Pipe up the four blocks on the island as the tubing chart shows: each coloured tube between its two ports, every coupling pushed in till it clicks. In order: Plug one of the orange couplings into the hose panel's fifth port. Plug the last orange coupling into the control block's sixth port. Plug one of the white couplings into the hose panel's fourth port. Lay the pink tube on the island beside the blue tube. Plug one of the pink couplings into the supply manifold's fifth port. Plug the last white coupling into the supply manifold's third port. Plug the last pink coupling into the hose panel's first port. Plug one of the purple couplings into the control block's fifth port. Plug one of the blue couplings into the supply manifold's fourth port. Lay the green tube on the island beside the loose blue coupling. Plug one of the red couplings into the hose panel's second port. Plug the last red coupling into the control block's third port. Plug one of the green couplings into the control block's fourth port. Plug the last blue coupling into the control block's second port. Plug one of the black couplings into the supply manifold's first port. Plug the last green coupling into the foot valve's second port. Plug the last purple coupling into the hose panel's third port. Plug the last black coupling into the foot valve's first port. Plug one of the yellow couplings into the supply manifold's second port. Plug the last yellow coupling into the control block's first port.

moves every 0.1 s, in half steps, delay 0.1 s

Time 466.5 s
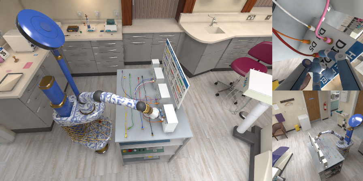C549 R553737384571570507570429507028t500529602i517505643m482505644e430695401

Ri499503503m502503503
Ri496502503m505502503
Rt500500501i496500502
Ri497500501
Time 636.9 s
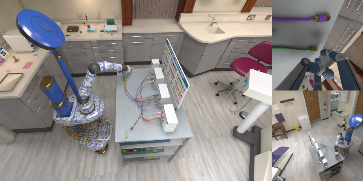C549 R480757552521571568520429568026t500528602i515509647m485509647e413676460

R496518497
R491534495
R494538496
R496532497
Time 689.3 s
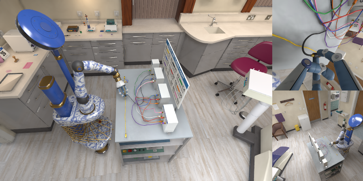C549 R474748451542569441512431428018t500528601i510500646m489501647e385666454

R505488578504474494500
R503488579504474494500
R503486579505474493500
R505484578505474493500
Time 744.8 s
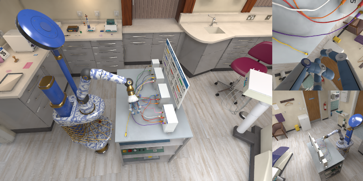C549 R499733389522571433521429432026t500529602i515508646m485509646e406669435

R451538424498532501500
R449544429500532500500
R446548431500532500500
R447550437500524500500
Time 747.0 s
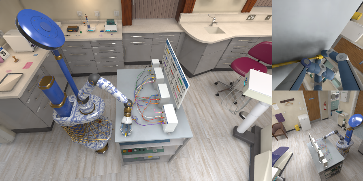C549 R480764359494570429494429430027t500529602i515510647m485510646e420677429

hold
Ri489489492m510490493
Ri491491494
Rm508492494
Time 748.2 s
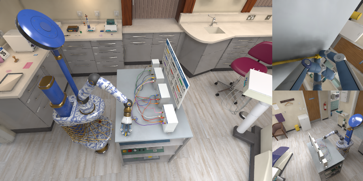C549 R480763359494570429494429430020t500529602i511506646m488505646e420677428

hold
Ri492494495
Rt500500499i491496497m512496496
Ri484493492m515495494
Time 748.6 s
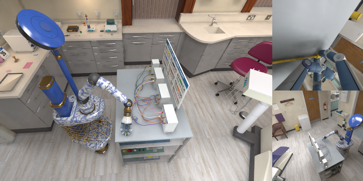C549 R480763359494570429494429430020t500528602i511505646m488504645e420677428

hold
Rm515495493
hold
Rt500500501
hold
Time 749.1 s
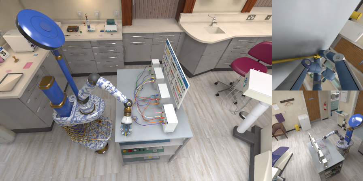C549 R480763359494570429494429430019t500529602i511505646m489504646e420677429

hold
hold
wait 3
R504480503t500500499
R506454508500496500500
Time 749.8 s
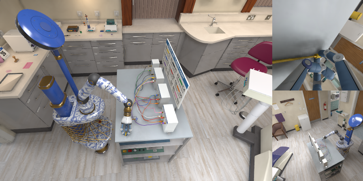C549 R480763359494570429494429430019t500529602i511505646m489504646e420677428

R511442523500484500500i484497492m515498493
R520446541500472500500t500500501m515500494
R527450554500466500500
R529452559500464500500
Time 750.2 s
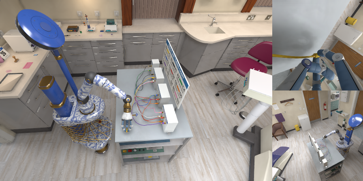C549 R483753364502570429502429430018t500529602i511501646m489501646e413672431

R530454561500462500500
R533456562500462500500
R531460563501462502500
R529464564503462501500
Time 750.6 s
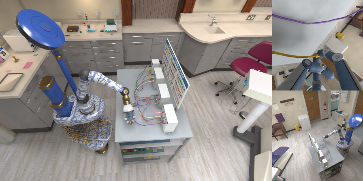C549 R490743377521570432521429433018t500529603i511502646m489502646e403668434

R530466565502462499500
R531470567500462500500
R532474569500462500500
R530478570500462500500
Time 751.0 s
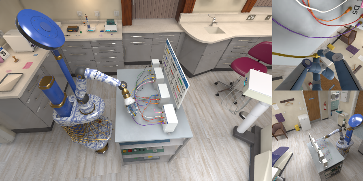C549 R497735392539571441539429441018t500529602i511502646m489502646e396666435

R527482569502462499500
R529484573502462499500
R528484571500462500500
R531484572500460500500
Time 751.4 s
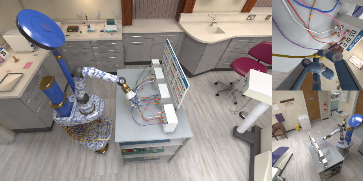C549 R504731409555571456555429456018t500529603i511502646m489502646e391665437

R531484572502460499500
R532486569502462499500
R535488567500462500500
R539490566500462500500
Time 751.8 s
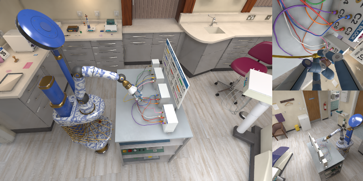C549 R511728425565571473565429473018t500529602i511502646m489502646e392665437

R543494566502462499500
R546496562502462499500
R555500558502460499500
R560504553502462499500
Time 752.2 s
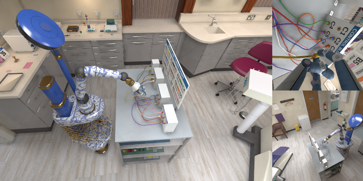C549 R519726438570571489570429490018t500529602i511502646m489502646e396666437

R565508550500472500500
R564512549500484500500
R562514536
R553516521
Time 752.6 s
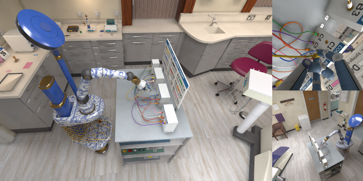C549 R532728450570571504571430505018t500529603i511502646m489502646e409670435

R530510507
hold
hold
R500498500
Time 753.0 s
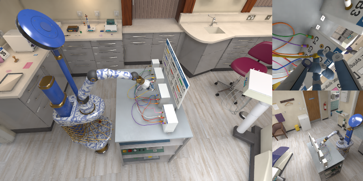C549 R539730452570571504571430505018t500529602i511502646m489502646e416674436

hold
Ri491500497m509500497
Ri482496489m518496489
hold
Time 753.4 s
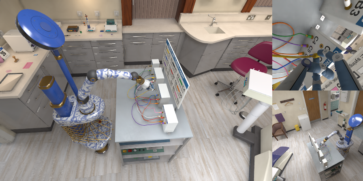C549 R539730452570571505571429505018t500529603i511502646m489502647e416674436

Rt500500499
hold
Rm517499491
hold
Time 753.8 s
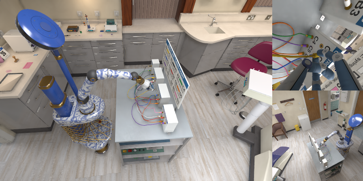C549 R539730452570571504571429505018t500529602i511500645m489500645e416674436

hold
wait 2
R505520506500496500500t500500501e508506489
R512538512501492497500
R517540512
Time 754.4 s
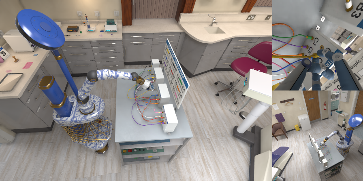C549 R541734454571570507570429507018t500528602i511500645m489500645e418675435

R517530512t500500499
R517514507500498500500
R517506503
R522498500
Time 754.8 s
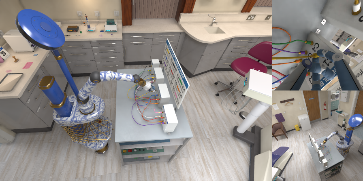C549 R544738455571570508570429508018t500529601i511500645m489500645e421677435

R530500501
R522500500
R512500501
hold
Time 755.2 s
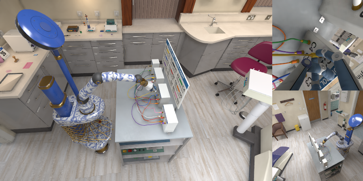C549 R548738456571570508570429508018t500529601i510496643m489496643e425680435

hold
R502498499
R498496501
R503496501
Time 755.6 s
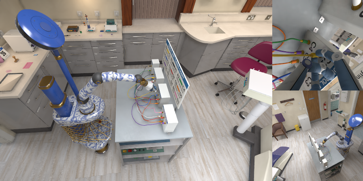C549 R548737456571570508570429508018t500528602i510497643m489496643e425680435

R509496500
R512498501
hold
R507498501499502498500
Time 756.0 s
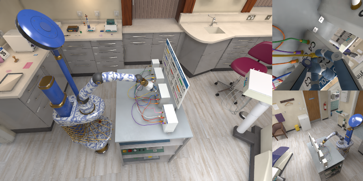C549 R548737456571570508570429508019t500529601i510495643m488495643e426680435

hold
hold
hold
R509498500
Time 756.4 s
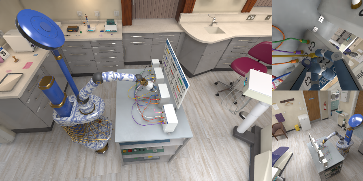C549 R548737456571570507570429507019t500528602i510495643m488495643e426680436

R513498500
R516498501
R516500501
hold
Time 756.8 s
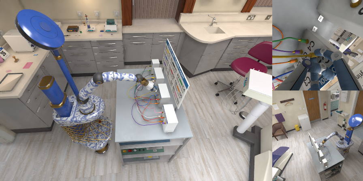C549 R549737456571571507570429507021t500529601i510492641m489493642e427681436

hold
hold
Rt500500501i478506488m523505488
Ri477506488m524505488
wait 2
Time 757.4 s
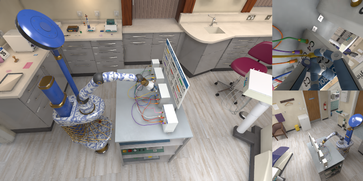C549 R550737456571571507570429507021t500529602i511492641m489493641e427681436

Rt500500499
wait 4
R513498503
R514498502501502497500
R515498504
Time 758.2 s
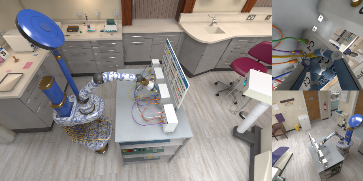C549 R550737456570571507570429507021t500529601i511492640m489492641e427681436

R517498503
hold
hold
hold
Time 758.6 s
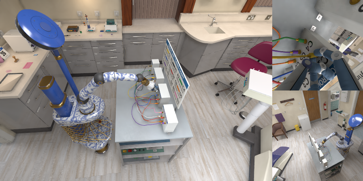C549 R551737456571570506570429507022t500528601i510491640m489491641e428682436

R497500499
R488502499
R481502498
R479500499
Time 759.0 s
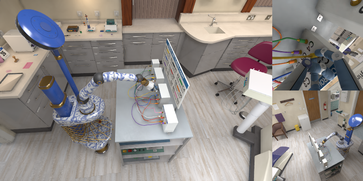C549 R549737456571570506570429507018t500529601i510497642m489497643e426680436

R482498500
hold
hold
hold
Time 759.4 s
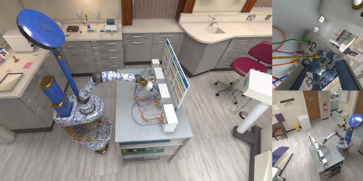C549 R548738456571570506569428506018t500529601i510502644m488501645e424679436

R493494499500500500500i496501496m505501496
Ri510506499m491506499
Rm490505499
Ri510504498m489504498
